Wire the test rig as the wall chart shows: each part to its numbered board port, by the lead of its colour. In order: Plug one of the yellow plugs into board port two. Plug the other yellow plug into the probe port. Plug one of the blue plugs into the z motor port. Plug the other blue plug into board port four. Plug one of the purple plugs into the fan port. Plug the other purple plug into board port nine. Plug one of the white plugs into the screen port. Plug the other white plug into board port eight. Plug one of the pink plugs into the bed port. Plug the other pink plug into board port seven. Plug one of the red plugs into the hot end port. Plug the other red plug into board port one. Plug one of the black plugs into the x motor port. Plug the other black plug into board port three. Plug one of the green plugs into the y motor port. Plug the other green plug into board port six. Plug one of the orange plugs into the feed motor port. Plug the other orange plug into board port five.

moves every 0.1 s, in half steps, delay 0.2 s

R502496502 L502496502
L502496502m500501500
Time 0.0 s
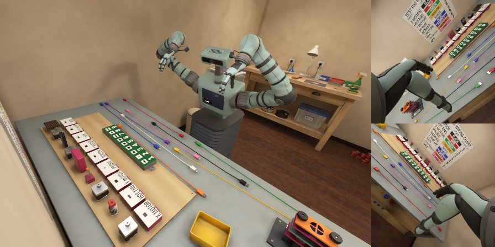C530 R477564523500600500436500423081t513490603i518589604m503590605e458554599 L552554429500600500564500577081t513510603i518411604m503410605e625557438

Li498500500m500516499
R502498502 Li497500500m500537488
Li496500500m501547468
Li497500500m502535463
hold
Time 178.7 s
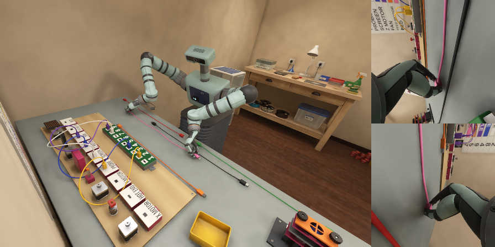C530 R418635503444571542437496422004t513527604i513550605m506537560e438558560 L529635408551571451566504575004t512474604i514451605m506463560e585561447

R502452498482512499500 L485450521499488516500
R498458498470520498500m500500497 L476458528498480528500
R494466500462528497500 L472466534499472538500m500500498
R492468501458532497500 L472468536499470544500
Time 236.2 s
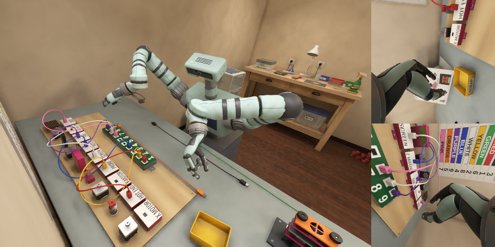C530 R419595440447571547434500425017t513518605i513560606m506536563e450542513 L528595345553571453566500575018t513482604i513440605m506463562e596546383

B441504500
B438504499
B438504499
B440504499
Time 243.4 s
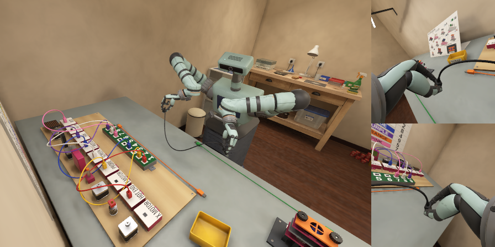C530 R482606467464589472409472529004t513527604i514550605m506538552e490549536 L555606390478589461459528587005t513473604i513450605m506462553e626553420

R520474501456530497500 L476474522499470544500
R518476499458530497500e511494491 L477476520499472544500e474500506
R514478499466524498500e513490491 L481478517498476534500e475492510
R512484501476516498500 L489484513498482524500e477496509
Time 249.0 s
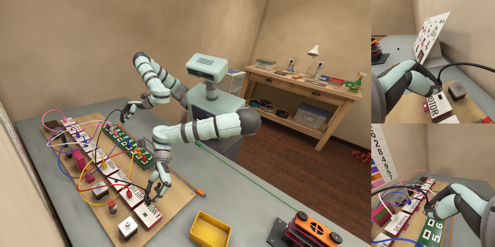C530 R441598415453570447425500566004t515527604i514550605m506538552e447547484 L488617328454569443424503565005t513473604i513450605m506462553e558561370

hold
hold
hold
hold
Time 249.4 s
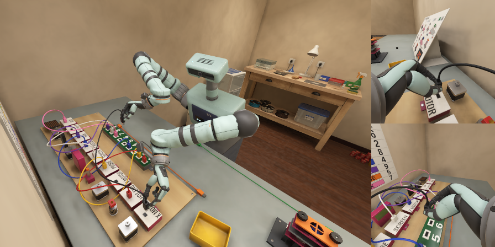C530 R441598415453570447425500566004t515527604i514550605m506538552e447547483 L487618328455568443424504565005t513473604i513450605m506462553e557562370

hold
L500502500
L500510500500498500500
L500514500
L500514498500498502500
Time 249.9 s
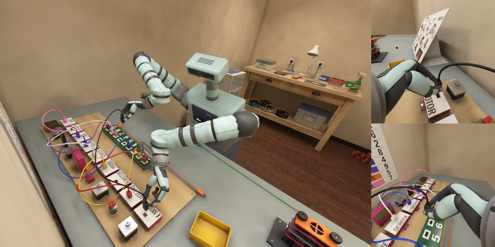C530 R441598415453570447425500566004t515527604i514550605m506538552e447547483 L487619328455568442424504564005t513473604i513450605m506462553e557563369

L500512500
L500510502
L502508500502500500500
Rt501514495 L502508500
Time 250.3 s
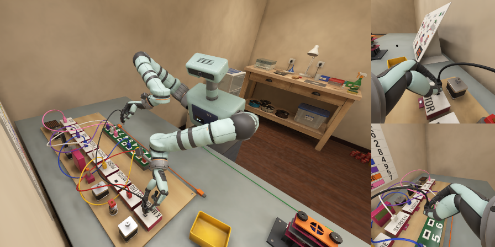C530 R441598415453570447425500566004t515527604i514550605m506538552e447547483 L487623327455568442423503564005t513473604i513450605m506462553e555565369

L502506502
L502504502
L502502500502500502500
R500498500
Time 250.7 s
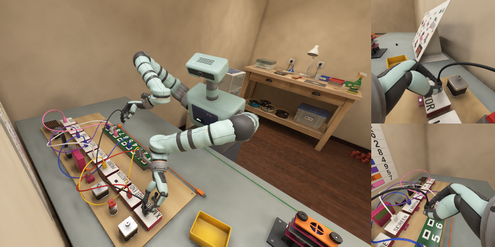C530 R442598415453570447425500566005t514527604i514550605m506538552e447547483 L487624327455568443423503564005t513473604i513450605m506462553e555566369

L500502500500500500500
hold
hold
hold
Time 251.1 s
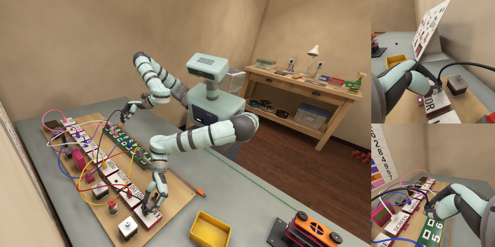C530 R441598415453570447425500566005t514527604i514550605m506538552e447547483 L487624327454568443423502564005t514473604i513450605m506462553e555566368

L502496500513500489500t500481493i503519493
L500494500525500480500t502471486i506528485m500501501
L498494500530500476500t503467482i507532481
L500496498530500476500t503466482i507533480
L500498498528500476500m500499500
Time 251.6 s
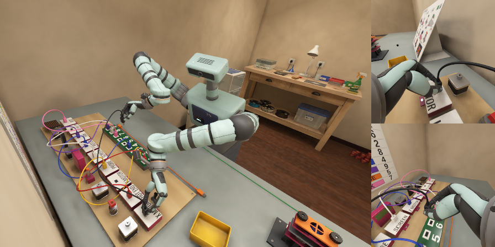C530 R441598415453570447425500566005t514527604i514550605m506538552e447547483 L487624327462579452423501564003t513472604i513450605m506462553e554566369

L500500500526500478500
L500510500517500485500
L500520500
L502524500
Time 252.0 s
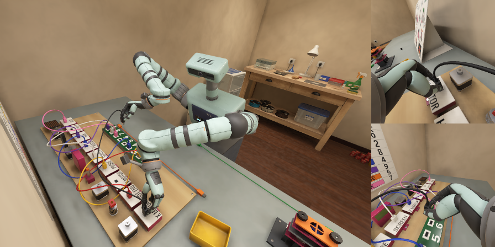C530 R441598415453570447425500566005t514527604i514550605m506538552e447547483 L486625327476592469423501564003t513472604i514450606m506462553e549567372

L502526500
L502524500
Lt504468483m500500499
L502514498
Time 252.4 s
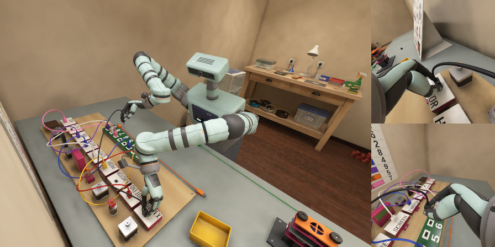C530 R442598415453570446425500566005t514527604i514550605m506538552e447547483 L486627327476592470423502564003t514471604i514450606m506462553e548569371

L502506498
L502504500
hold
hold
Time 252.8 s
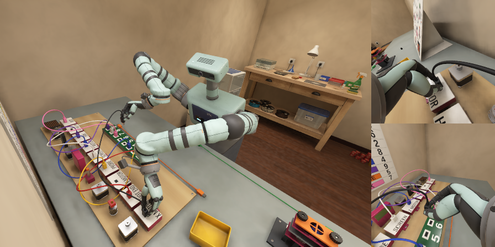C530 R441598415453570447425500566005t514527604i514550605m506538552e447547483 L486627327477593470423501564003t514472604i514450606m506462552e549568372

hold
L502500500t502470485i506532482
L504494500t501477490i504525488
L504492500t501482493i503520491
L504490502t501485495i503517493
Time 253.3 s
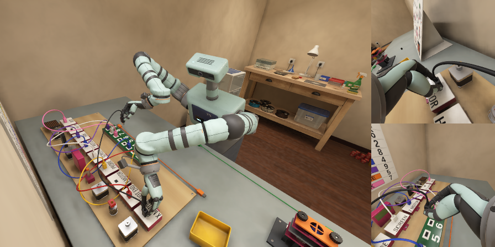C530 R441598415453570447425500566005t514527604i514550605m506538552e447547483 L486627327477593470423501564003t514472604i514450606m506462552e549568372

L504488502t501488496i502514495
L502486502t501489497i500512496
L502486502t501490497i499510496
Lt502491498i500509497
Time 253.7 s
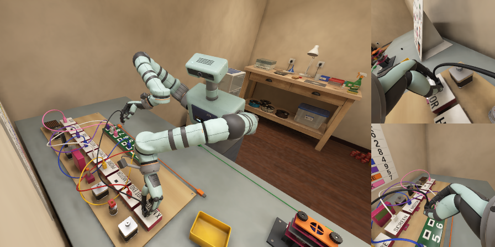C530 R441598414453570447425500566005t514527604i514550605m506538552e447547484 L486626327477593471423501564005t513474604i515450606m506462552e549567372

Lt502492498
Li501508498m500500501
Lt502494498i501506498
Lt500498499i500502499
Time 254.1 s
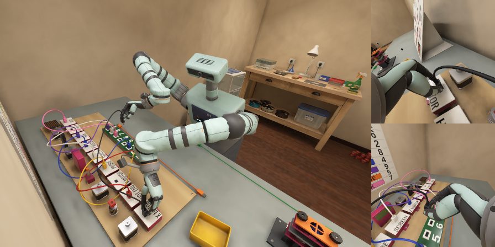C530 R441598415453570447425500566005t514527604i514550605m506538552e447547484 L486625327477593470423501564006t513474605i513450606m506462553e549567372

Lt500501500i500500499m500500499
Lt500501500i500499500m500500499
Lt500502500i500498500
Lt500503500i500498500
Lt500505500i500494500m500500501
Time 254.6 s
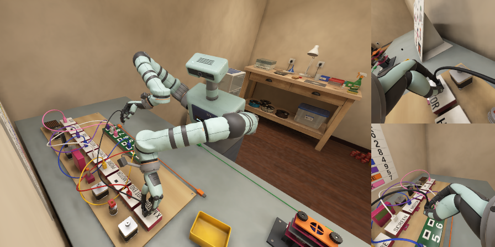C530 R441598415453570447425500566005t514527604i514550605m506538552e447547484 L487625327477593470423501564008t513476605i513448606m506462552e549566372

Lt500506500i500492500m500503503
Lt500504500m499501505
Lm499500505
Li500499500m500500505
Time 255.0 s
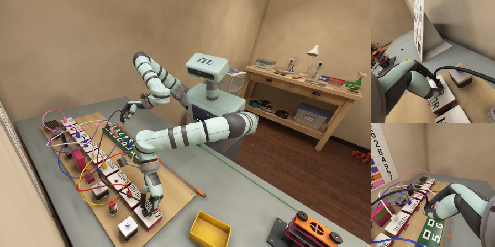C530 R441598415453570447425500566005t514527604i514550605m506538552e447547483 L486625327477593470423501564016t512481605i513441606m506464554e549567372

Lm500500505
Lm500500504
L504494504
L507488509
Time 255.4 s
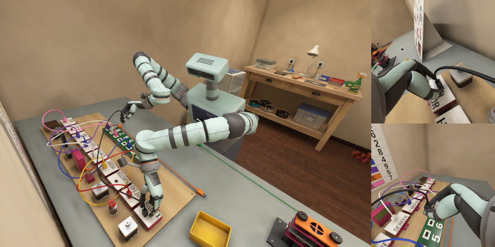C530 R441598415453570447425500566005t514527604i514550605m506538552e447547483 L486625327477593470423501564018t512482605i513439606m505464561e549567372

R508500499 L517474519
R518506493 L526460528
R542518477500502502500 L534456528500508494500
R565532460e544506419 L540456525501518486500
